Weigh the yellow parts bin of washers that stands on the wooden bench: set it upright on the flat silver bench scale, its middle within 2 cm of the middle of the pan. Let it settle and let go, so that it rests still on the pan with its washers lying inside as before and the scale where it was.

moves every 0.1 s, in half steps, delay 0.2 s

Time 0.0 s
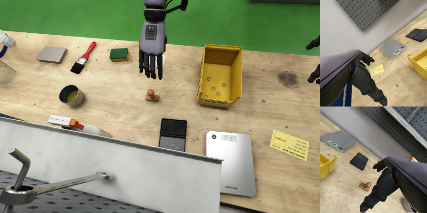C567 R491610338500600500480500402096t515488623i526605624m505606625r484606622l460602603e521590432 L602598320500600500520500598096t515512623i526395624m505394625r484394622l460398603e607590413

hold
B502498495
B508494482
B515488465
B521482450
B525477438
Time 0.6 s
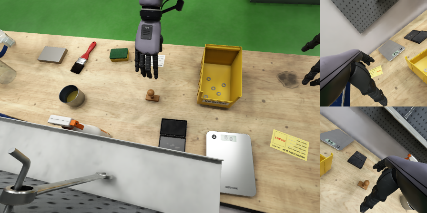C567 R485611339500600500477500403096t515488623i526605624m505606625r484606622l460602603e519590432 L595598318500600500523500597096t515512623i526395624m505394625r484394622l460398603e605590411

B527475433
B527476433
B524479440
B520483451
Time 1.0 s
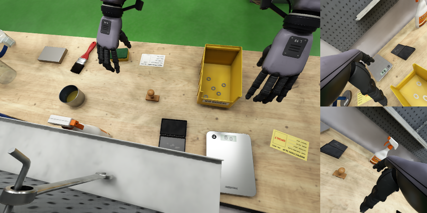C567 R450610349500600500460500408096t515488623i526605624m505606625r484606622l460602603e502590433 L555598307500600500540500592096t515512623i526395624m505394625r484394622l460398603e583590398

B514488466
B507494484
hold
hold
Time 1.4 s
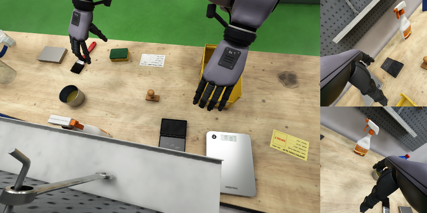C567 R426610359500600500448500414096t515488623i526605624m505606625r484606622l460602603e488590437 L525598304500600500552500586096t515512623i526395624m505394625r484394622l460398603e563590390

hold
hold
hold
hold
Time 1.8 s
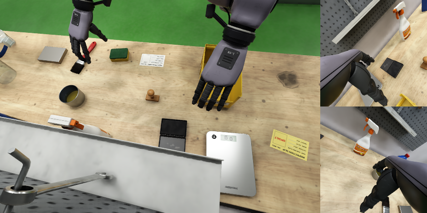C567 R427610359500600500448500414096t515488623i526605624m505606625r484606622l460602603e487590437 L525598305500600500552500586096t515512623i526395624m505394625r484394622l460398603e562590390

L514508506496516504500t500498501i500502501m500503500r500503500l500502501
L530516511494532506500t500494501i499506501m500506500r501506500l501504502
L542522515494538508500t500491501i499509501m500509500r501509500l501506503
L542524517492538508500t500490501i499510500m500510500r501510500l501506503
L544524519492538508500t500490500i499509500m500511500r501510500l501506503
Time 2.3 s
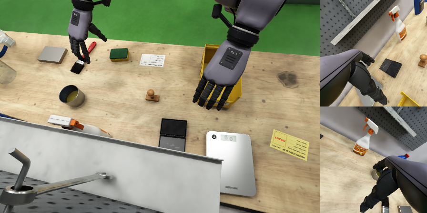C567 R426610359500600500448500414096t515488623i526605624m505606625r484606622l460602603e487590437 L528600306498600498561503579096t515509624i526398625m505397625r484397622l461400604e569592390

L546524521494538508500t500490500i499510500m500511500r501510500l502507503
L547522523494538508500t500489500i499510500m500511500r501510500l502508502
L547522525494538508500t500489500i499510500m500511500r501511500l502509501
L549522527494538510500t500489500i499510500m500511500r501511500l502509500
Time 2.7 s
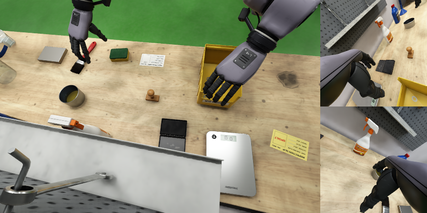C567 R426610359500600500448500414096t515488623i526605624m505606625r484606622l460602603e487590437 L537605309492599493580510559070t515496625i524411626m505410625r485410622l462408608e592595390

L549522529494540510500t500491500i500505500m500505500r500505500l502509500
L549520531494538508500t500498500i500505500m500505500r500505500l501505500
L547520533494538508500t500498500l501505500
L547520535494538508500t500497500i500503500m500502500
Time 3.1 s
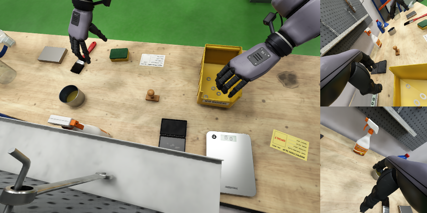C567 R427610359500600500448500414096t515488623i526605624m505606625r484606622l460602603e487590437 L547609315485598491592518534045t515483625i523423626m505423625r486423622l465421609e619589390

L547518537494540508500t501488498i499507499m500503499
L545516539494540510500t500499500i500501500m500501500
L545516541494540510500m500499500
L543516543492538508500i500497500
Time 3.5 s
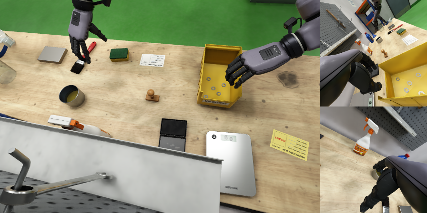C567 R427610359500600500448500414096t515488623i526605624m505606625r484606622l460602603e487590437 L556613322478597491597523507036t516478624i523427625m505426625r487425622l466425609e640576389

L539516545492538508500m500499500
L535520547494540508500
L531520545494536508500
L517512530496524506500
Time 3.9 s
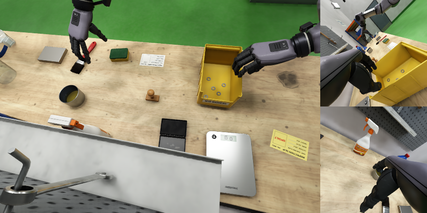C567 R427610359500600500448500414096t515488623i526605624m505606625r484606622l460602603e487590437 L564616331470595493593528478039t515480625i523426625m505425625r487425622l466425609e652562387

L508504512
L500500500
hold
hold
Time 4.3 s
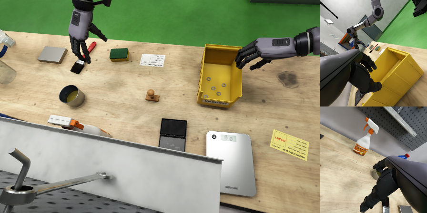C567 R427610359500600500448500414096t515488623i526605624m505606625r484606622l460602603e487590437 L568619338465593495587531461039t515480625i523426625m505426625r487425622l466425609e654558387

hold
hold
L502502502
hold
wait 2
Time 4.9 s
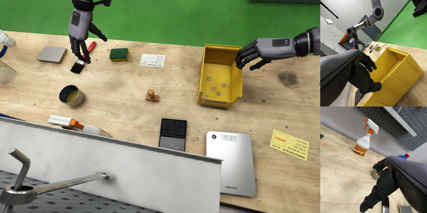C567 R426610359500600500448500414096t515488623i526605624m505606625r484606622l460602603e487590437 L568619338465594495587531461039t515480625i523426625m505426625r487425622l466425609e654559387

L498504508t500498500i500501500m500501500r500502500l500502500
L496514516t500494500i500504500m500505500r500505500l501505500
L496538512i500504500r500505500l501505500
L498560504t500495500i500504500m500505500r500505500l501505500
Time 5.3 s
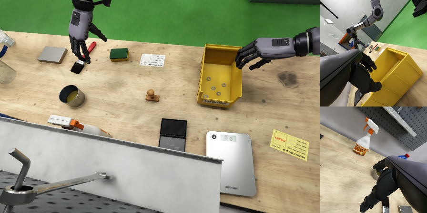C567 R427610359500600500448500414096t515488623i526605624m505606625r484606622l460602603e487590437 L568620339465594495587531461038t515479625i523427625m505426625r487426622l466427609e654559388

L498572500t500495500i500504500m500505500r500505500l501505500
L500570500500500498500t500495500i500504500m500505500r500505500l501505500
L500554500t500495500i500504500m500505500r500505500l501505500
L500534500t500496500i500504500m500505500r500505500l501505500
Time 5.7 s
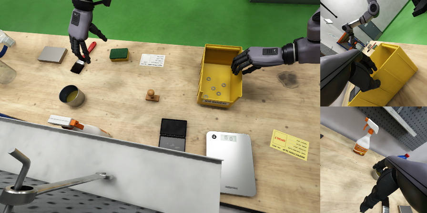C567 R426610359500600500448500414096t515488623i526605624m505606625r484606622l460602603e487590437 L568633340465593496587531461024t515472625i522432625m505433625r487433622l468433609e648570393

L500516500t500495500i500505500m500505500r500505500l501505500
Lt500495500i500505500m500505500r500505500l501505500
Lt500495500i500505500m500505500r500505500l501505500
Lt500500499i500505500m500505500r500505500l501505500
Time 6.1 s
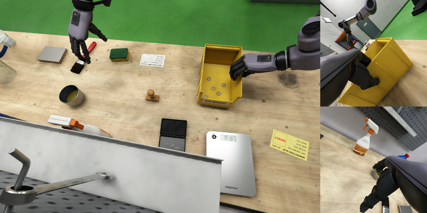C567 R426610359500600500448500414096t515488623i526605624m505606625r484606622l460602603e487590437 L568639340465594496587530461013t515467625i522438625m505439625r488440622l469440609e642577396

Li500505500m500505500r500506500l501505500
Li500505500m500505500r500506500l501504500
Lt500501500i500505500m500505500
Lt500499500i500501500m500501500
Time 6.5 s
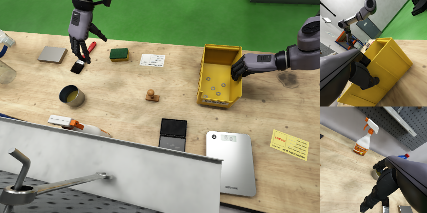C567 R426610359500600500448500414096t515488623i526605624m505606625r484606622l460602603e487590437 L568639340465594496587530461006t515466624i521444625m505446625r489446622l470446609e642577396

Lt501489497i500505497m500502498
Lt502475491i499512495m500506497
Lt504465482i498519491m500509495r500503500l501504500
Lt505466482i498520490m500510495
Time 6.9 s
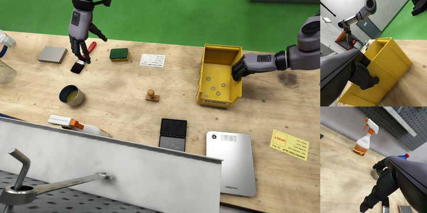C567 R426610359500600500448500414096t515488623i526605624m505606625r484606622l460602603e487590437 L568639340466594496587530461000t515463623i521447625m505449624r489449622l471448609e642577396

Lt505467482i498522489m500511494r500504499
Lm500512494r501507496l500504499
Lt505467482
L500496498l500503499
Lt505466481r500505498l500502499
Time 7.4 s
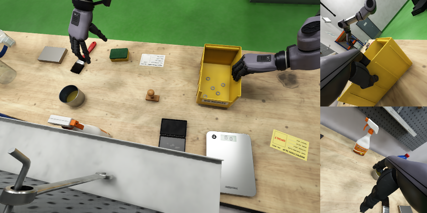C567 R426610359500600500448500414096t515488623i526605624m505606625r484606622l460602603e487590437 L567639340466594496587530461000t515460623i521448625m505450625r489451622l471451610e642577396

hold
hold
L500482500
L500464500
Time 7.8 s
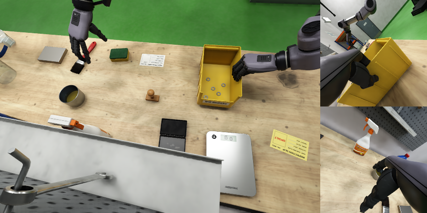C567 R426610359500600500448500414096t515488623i526605624m505606625r484606622l460602603e487590437 L568639340466594496587530461000t515461623i521448625m505450625r489452622l472452609e642577396

L500448500l499501500
L500442500
L500452500
L500466498l499502499
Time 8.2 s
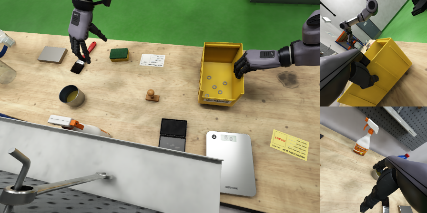C567 R426610359500600500448500414096t515488623i526605624m505606625r484606622l460602603e487590437 L567633340466594495587529461000t515461623i521448625m505450625r489452622l472451609e647572394

L500482500m500511493l499502499
Ll499502499
Ll499501500
Ll499501500
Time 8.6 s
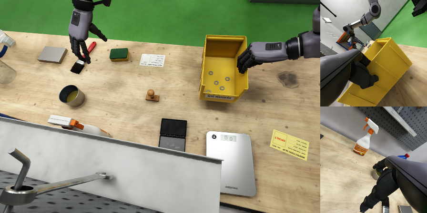C567 R426610359500600500448500414096t515488623i526605624m505606625r484606622l460602603e487590437 L568625340466594495587529461000t515461623i521448625m505450625r489452622l472451609e651565391

Ll499501500
Ll499502499
L500498500502500504500l499502499
L500500500l499502500
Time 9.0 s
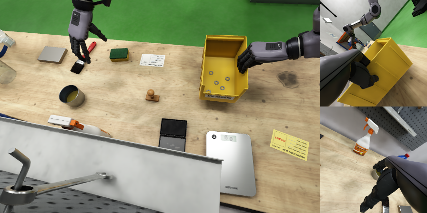C567 R426610359500600500448500414096t515488623i526605624m505606625r484606622l460602603e487590437 L568625340466594495587529461000t515461623i521448625m505450625r489452622l471451609e651565391

L500500498500500502500l498500500
Ll498501500
Lt505466482l499502499
Ll498502499
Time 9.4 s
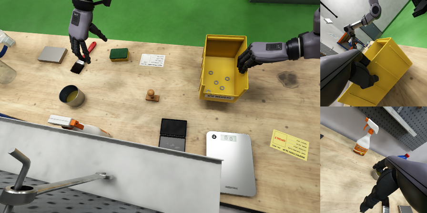C567 R426610359500600500448500414096t515488623i526605624m505606625r484606622l460602603e487590437 L568626340465594496587530461000t515461623i521448625m505450625r489452622l472451609e651565391

L500500496500498502500l498502499
L500504490500492502500l498500500
L501506478500482502500l498500500
L501508464500470502500l498500500
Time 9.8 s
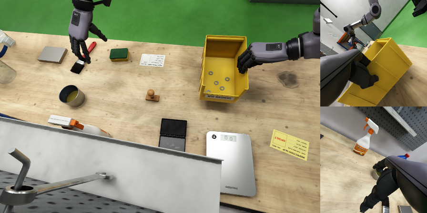C567 R426610359500600500448500414096t515488623i526605624m505606625r484606622l460602603e487590437 L568626339465594495587530462000t515461623i521448625m505450625r489452622l472451609e651565391

L499506454500464502500l498501500
L497504450500460502500l498501500
L495500450500460502500l498501500
L495500450500460502500l498502500
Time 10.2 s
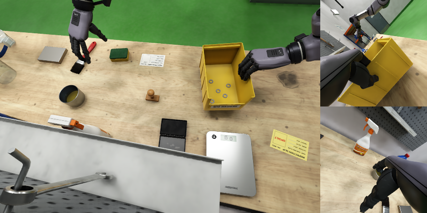C567 R427610359500600500448500414096t515488623i526605624m505606625r484606622l460602603e487590437 L568628332467594489593531479000t515461623i521448625m505450625r489452622l471450609e651566392

L491498450498460502500
L489498450498460502500
L487496448498460502500l500503499
L487496446498460502500
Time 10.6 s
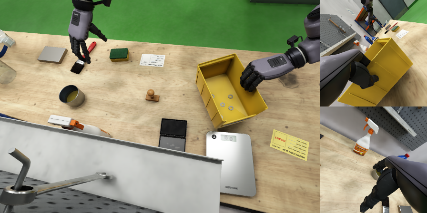C567 R427610359500600500448500414096t515488623i526605624m505606625r484606622l460602603e487590437 L567628322471594481595531506000t515461623i521448625m505450625r489452622l471450609e649570395

L485496444498460502500
L483498444496460502500
L479496443496460502500
L477496441498458500500
